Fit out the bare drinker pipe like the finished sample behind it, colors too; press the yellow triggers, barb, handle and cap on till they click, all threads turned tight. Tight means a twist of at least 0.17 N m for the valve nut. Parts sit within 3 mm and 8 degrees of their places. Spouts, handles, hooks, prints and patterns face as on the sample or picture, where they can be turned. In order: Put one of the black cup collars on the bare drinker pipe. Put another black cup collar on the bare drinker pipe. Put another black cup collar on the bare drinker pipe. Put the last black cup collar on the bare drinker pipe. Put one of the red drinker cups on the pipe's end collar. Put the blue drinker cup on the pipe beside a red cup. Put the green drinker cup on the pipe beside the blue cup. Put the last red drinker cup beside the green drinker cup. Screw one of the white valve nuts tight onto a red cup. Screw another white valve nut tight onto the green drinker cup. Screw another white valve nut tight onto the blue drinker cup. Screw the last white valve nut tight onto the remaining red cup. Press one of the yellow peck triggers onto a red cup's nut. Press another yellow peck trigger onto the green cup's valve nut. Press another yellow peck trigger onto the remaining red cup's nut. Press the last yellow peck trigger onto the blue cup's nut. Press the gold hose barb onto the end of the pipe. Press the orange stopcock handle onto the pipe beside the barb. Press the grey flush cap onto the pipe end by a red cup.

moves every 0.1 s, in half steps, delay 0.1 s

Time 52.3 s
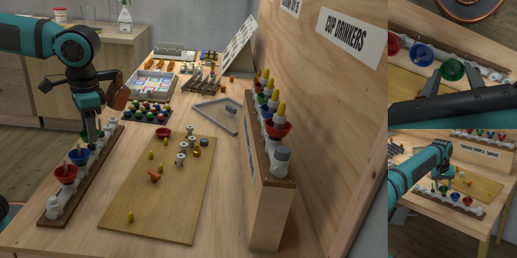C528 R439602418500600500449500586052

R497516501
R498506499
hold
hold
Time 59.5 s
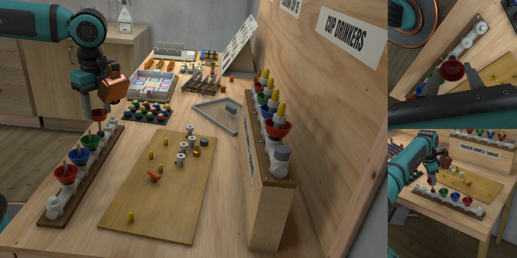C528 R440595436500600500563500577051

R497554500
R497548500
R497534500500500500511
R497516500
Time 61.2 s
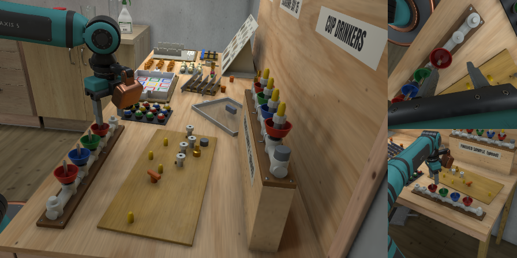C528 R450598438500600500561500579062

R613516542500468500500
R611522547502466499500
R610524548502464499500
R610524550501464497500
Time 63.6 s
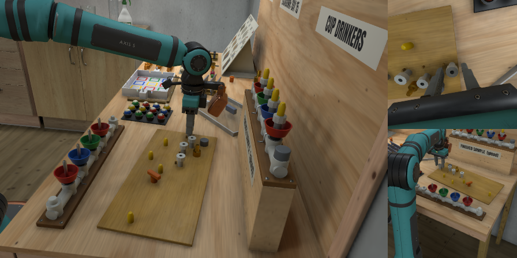C528 R505616460500600500510500600039

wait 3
R498498498500500500495
hold
hold
R498480498
R494460497500498500500
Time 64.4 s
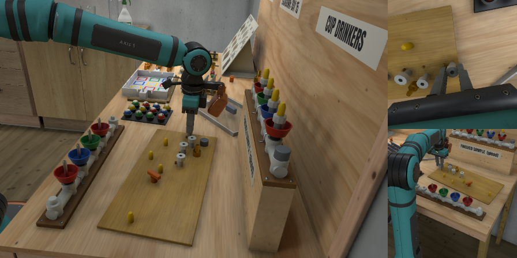C528 R505616460500600500510500600024

R475436490500484498500
R452424482500466498500
R428424473500436500500
R418436468500412500500
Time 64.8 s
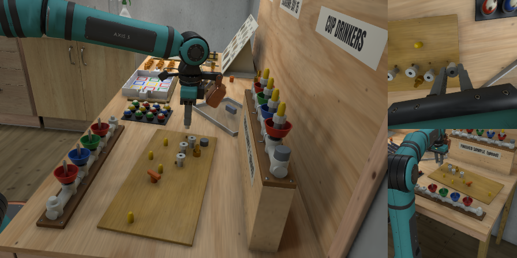C528 R501606459500600500501500600024

R417452467500392502500
R421462471502386501500
R425468472501384503500
R425472473500384500500
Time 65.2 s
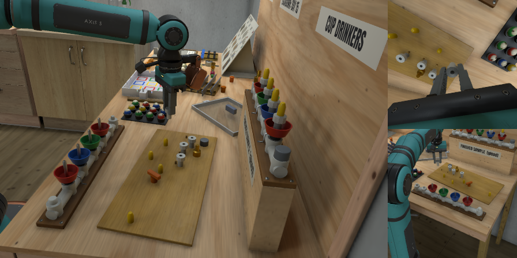C528 R487597453500600500442500581024

R424474473500382500500
R422476472500382500500
R423478471501382502500
R423480470498382502500
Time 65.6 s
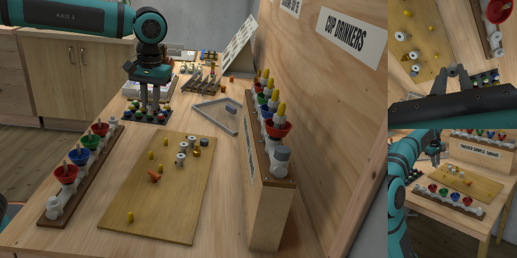C528 R473592448500600500402500519024

R424482470500382500500
R422484471500384500500
R423486472500384500500
R424488471499384502500
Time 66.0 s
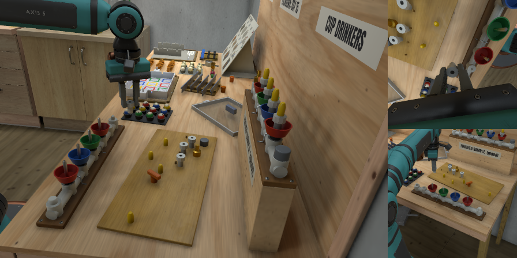C528 R459589443500600501415501447024

R425490472499386501500
R428494474498394501500
R441498480500414500500
R458500485500438500500
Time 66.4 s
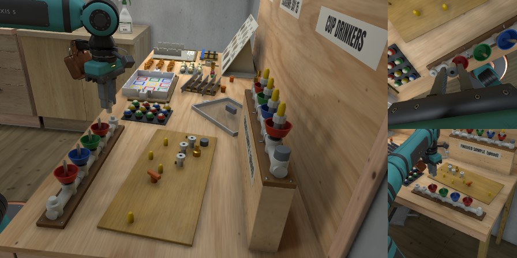C528 R445588438500600500472500404024

R479498493500466500500
R490498497
hold
R498498500
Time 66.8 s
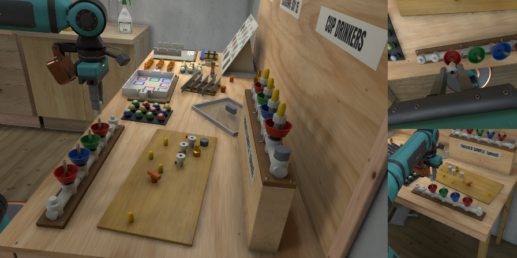C528 R440588436500600500500500400024

R498498500500500500500
R498500500
R498508500500498500500
R498518502500496500500
R498526502
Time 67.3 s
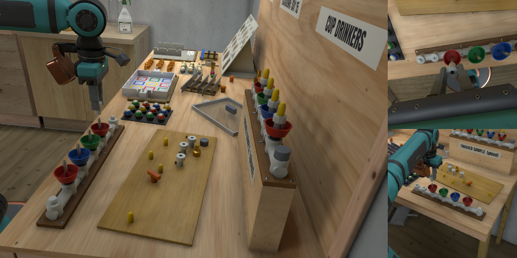C528 R440588436500600500500500400024

R498530500
R498540500
R498550500
R498548500
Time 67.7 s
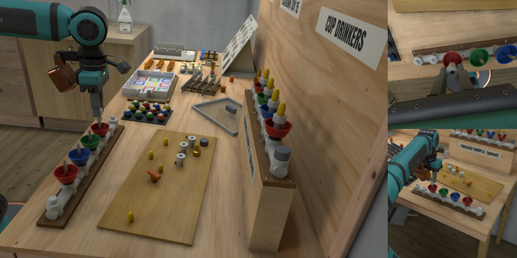C528 R440594436499600500502500400024

R498538500500504500500
R498520500500528500500
R498506500500556500500
R498504500500590500500
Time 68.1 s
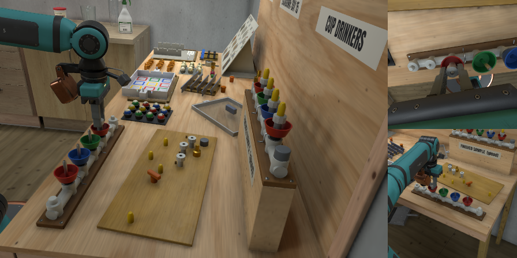C528 R440601436500600500497500400024

R498504500500614500500
R498504501500628500500
R498504501500630500500
R498504501500630500500
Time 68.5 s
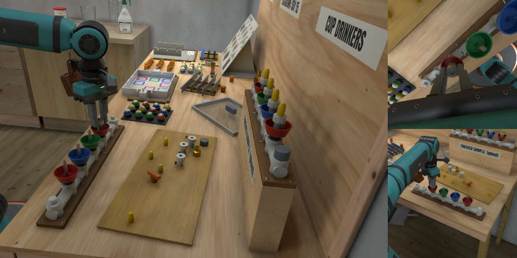C528 R440601436500600500437500423024

R500504500500632500500
R498504499500632500500
R498504499500632500500
R498504500500630500500
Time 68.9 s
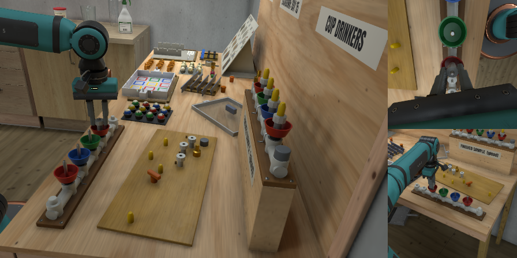C528 R440601436500600501400500495024

R498504500500632500500
R498504501500632500500
R498504501500632500500
R497504500500630500500
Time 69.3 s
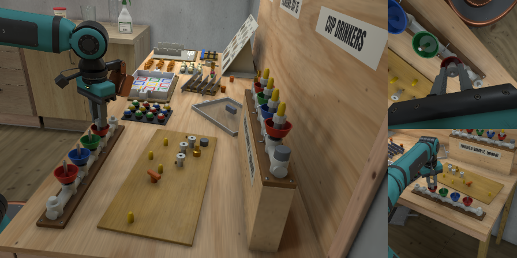C528 R440601436500600500429500571024

R497504501500632500500
R498502499500632500500
R498502500500632500500
R498502500500630500500
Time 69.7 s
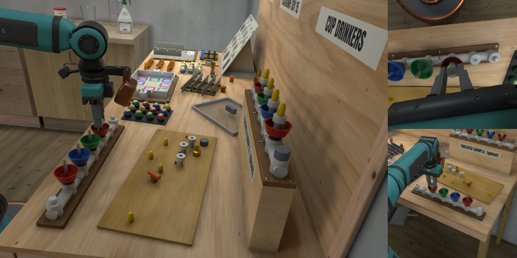C528 R440601436501600500505500600024

R498502501500630500500
R498502501500632500500
R498502501500632500500
R499502502500632500500
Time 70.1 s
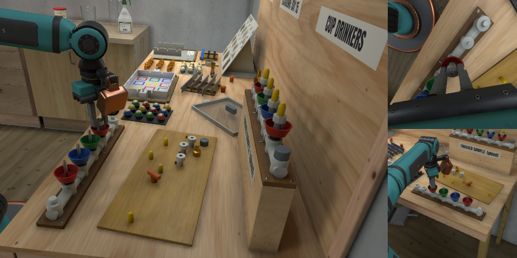C528 R440602436500600500577500564024

R497502501500632500500
R498502501500632500500
R498502502500632500500
R498502500500630500500
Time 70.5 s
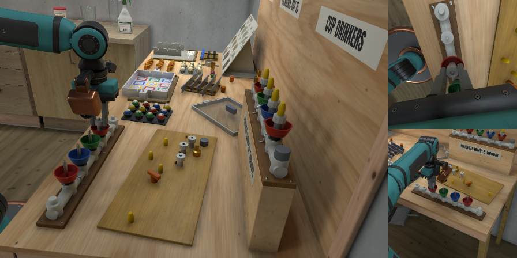C528 R440602436500600500599500486024

R498502501500628500500
R498502501500612500500
R499502501500590500500
R499502502500556500500
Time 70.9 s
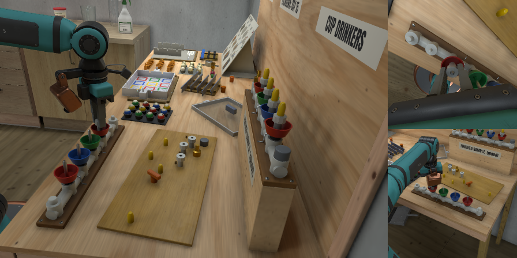C528 R440602436500600500559500419024

hold
hold
hold
R500502500500500500511
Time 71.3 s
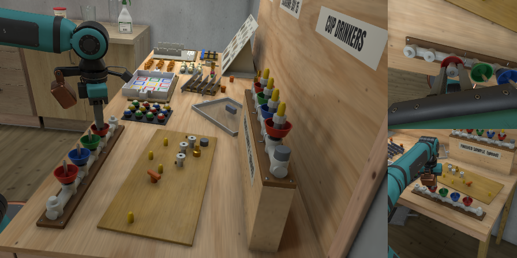C528 R440602436500600500538500407024

hold
hold
hold
R496496500501496498500
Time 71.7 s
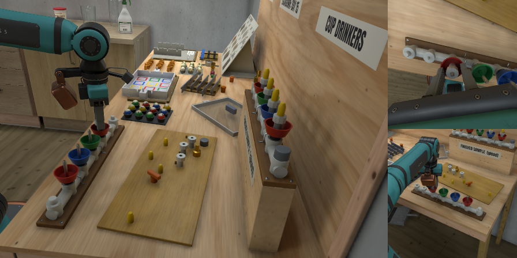C528 R440602436499600500538500407035

R497496501501472498500
R497498501500444500500
R498498499500410500500
R498498499500388500500
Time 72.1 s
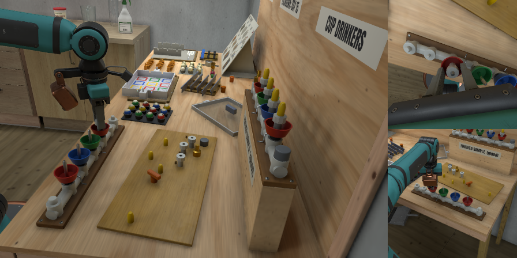C528 R440602436500600500552500414035

R498496499500374500500
R498498501500370500500
R498498501500370500500
R498498501499370498500
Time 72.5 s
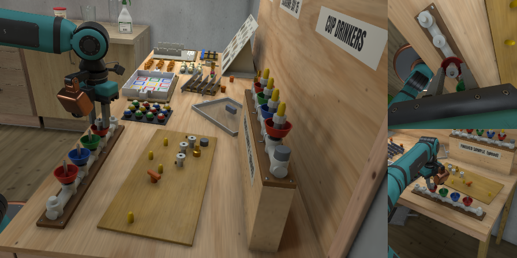C528 R440602436500600500596500473035

R498498500500370498500
R498498500500370500500
R498498499500370500500
R498498499500370500500
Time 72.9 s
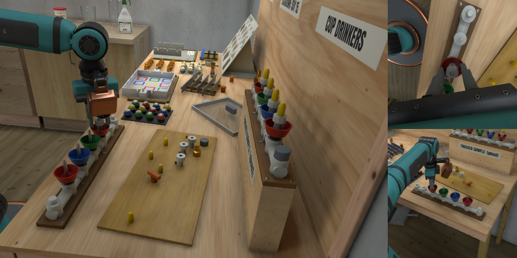C528 R440602436500600500585500553035

R497498500501370499500
R497498499502370499500
R498498501500370500500
R498498500500370500500
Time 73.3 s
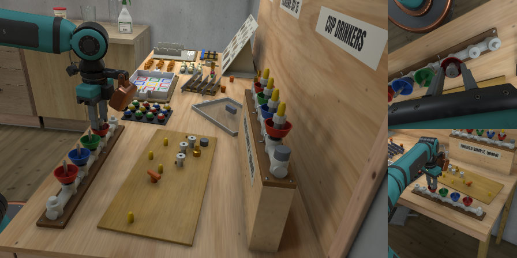C528 R440602436500600500517500599035

R498498500500370500500
R498498500500370500500
R498498499500370500500
R498498499500370500500
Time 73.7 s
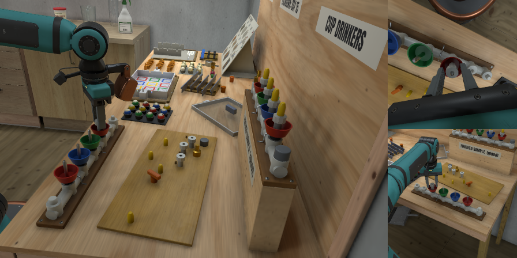C528 R440602436500600500439500579035

R497498500501370502500
R498498501501370502500
R498498501500370500500
R500498500500370500500
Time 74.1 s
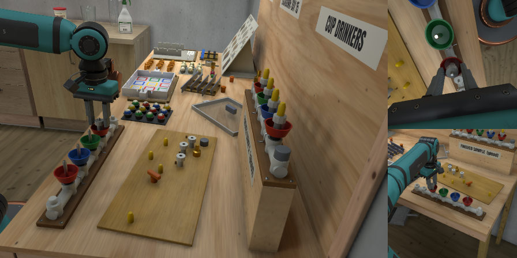C528 R440602436500600500400500508035

R498498500500370500500
R498498499500370500500
R498498499500370500500
R497498500500372500500
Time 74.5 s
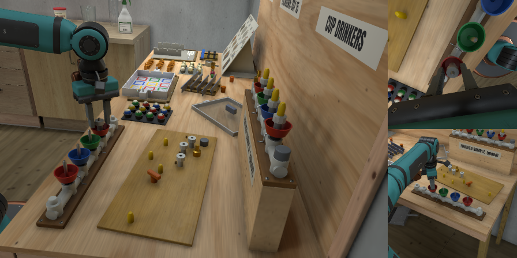C528 R440602436500600500427500431035

R498498501500388500500
R498498501500410500500
R498498500500446500500
hold
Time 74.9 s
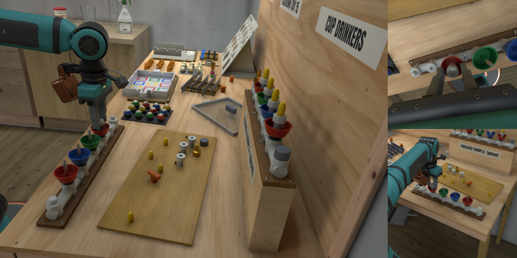C528 R440602436500600500492500400035

hold
R498498498500500500485
hold
R498498500
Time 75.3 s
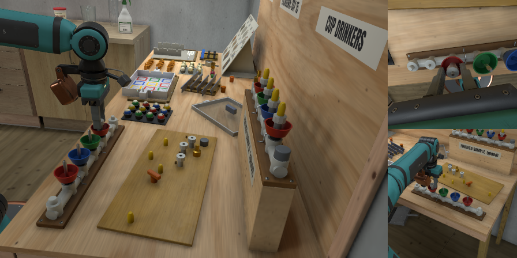C528 R440602436500600500502500400024

hold
R498498500500506500496
R498498500500528500500
R498498500500558500500
R498498500500590500500
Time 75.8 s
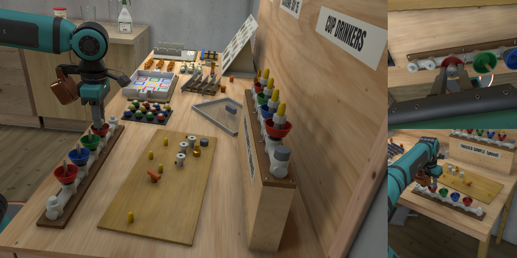C528 R440602436500600500497500400024

R498498500500612500500
R498498501500626500500
R498498501500630500500
R498498501500630500500
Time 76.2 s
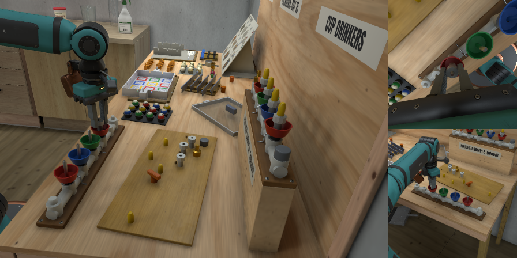C528 R440602436500600500436500423024

R497498500500630500500
R497498501500630500500
R498498499500630500500
R498498500500630500500
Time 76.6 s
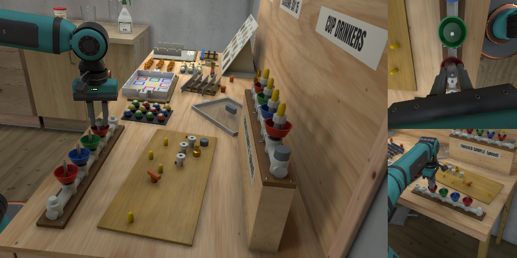C528 R440602436500600500400500495024

R498498500500630500500
R498498501500630500500
R498498501500630500500
R499498501500630500500
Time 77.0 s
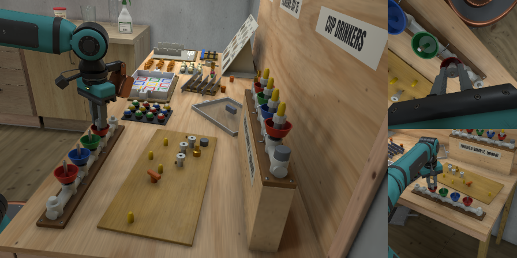C528 R440602436500600500429500571024

R497496501500630500500
R497496501500630500500
R498496500500630500500
R498496500500630500500
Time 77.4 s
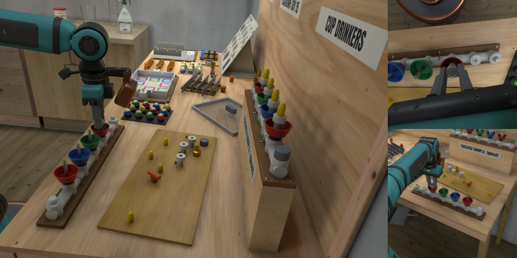C528 R440602436500600500505500600024

R498496501500630500500
R498496501500630500500
R498496501500630500500
R499496502500630500500
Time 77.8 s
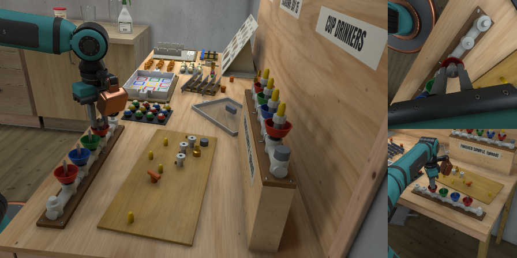C528 R440602436500600500577500564024

R497496501500630500500
R498496499500630500500
R498496500500630500500
R498496500500630500500
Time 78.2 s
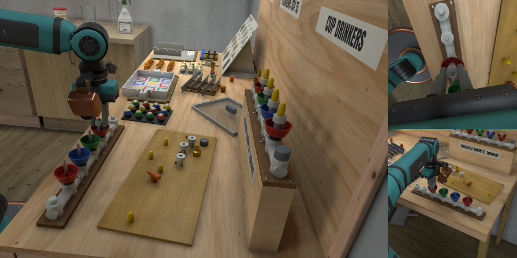C528 R440602436500600500599500486024

R498496501500628500500
R498496501500612500500
R499496501500590500500
R499496502500554500500
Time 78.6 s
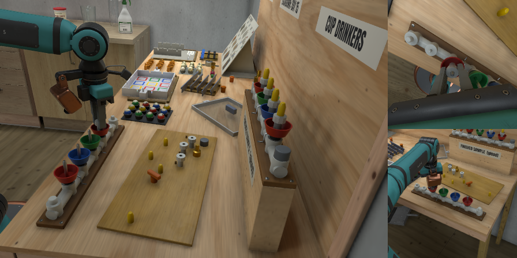C528 R440602436500600500558500419024

hold
hold
R498496499500500500500
hold
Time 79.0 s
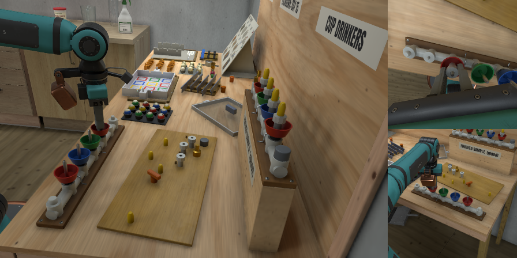C528 R440602436500600500537500407024

R498496499500500500511
hold
hold
hold
R497498501500494500500
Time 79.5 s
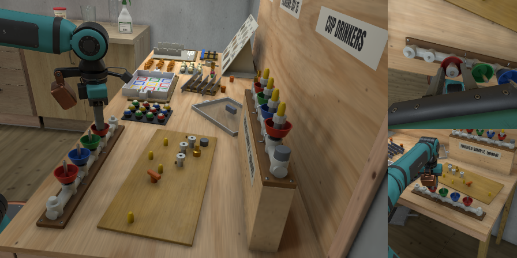C528 R440602436500600500537500407035

R497498501500472500500
R497498501500442500500
R500498500500410500500
R500498500498388499500
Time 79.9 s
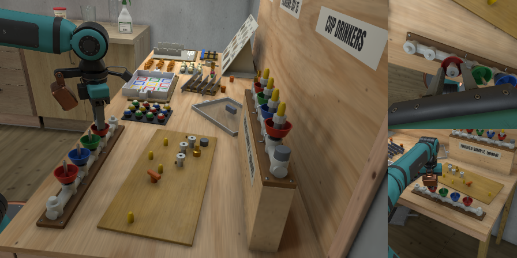C528 R440602436500600500552500414035

R498498499498374499500
R497498500500370500500
R497498499500370500500
R498498501500370500500
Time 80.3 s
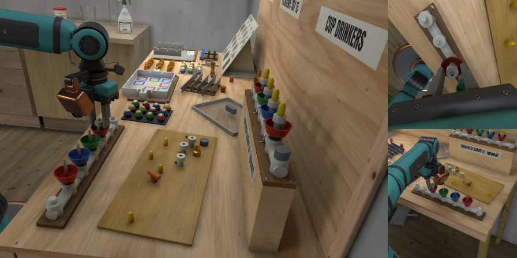C528 R440602436500600500596500474035

R498498500500370500500
R498498500500370500500
R498498499501370498500
R497498501501370498500
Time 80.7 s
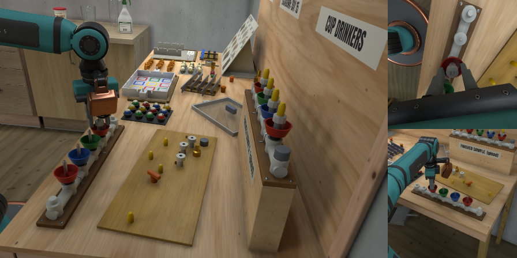C528 R440602436500600499584501554035

R497498500501370499500
R498498501500370500500
R500498500500370500500
R498498500500370500500
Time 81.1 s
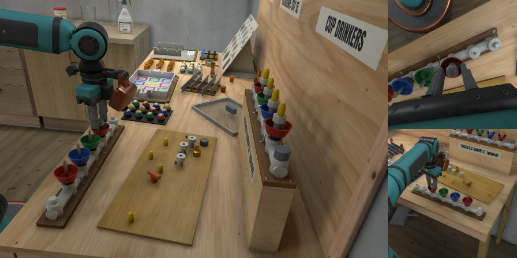C528 R440602436500600500517500599035

R498498500500370500500
R498498500500370500500
R498498499500370500500
R498498499500370500500
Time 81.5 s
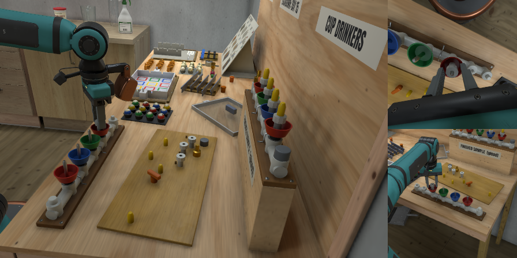C528 R440602436500600500438500579035

R497498500500370500500
R497498499501370502500
R498498501501370502500
R500498500500370500500
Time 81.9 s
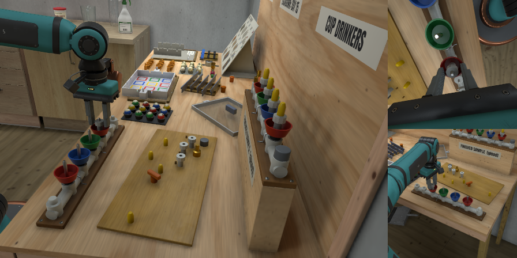C528 R440602436500600500400500507035

R498498500500370500500
R498498499500370500500
R497498501500370500500
R499498501500374500500
